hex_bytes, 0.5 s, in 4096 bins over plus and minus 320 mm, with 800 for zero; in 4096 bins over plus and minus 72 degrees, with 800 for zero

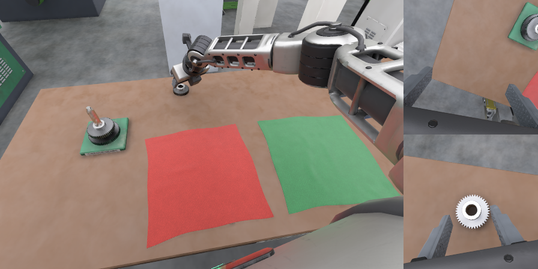R -70 422 575, -34 80 49, 83 0 56, 57. L -461 180 187, 0 100 0, 95 0 32, 110. Base. Head -19 52. Camera 1332, 0 79 61, 100 0 0

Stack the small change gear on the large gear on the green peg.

7F58008C87FB80A7FB865800800800800800800000800800800800800
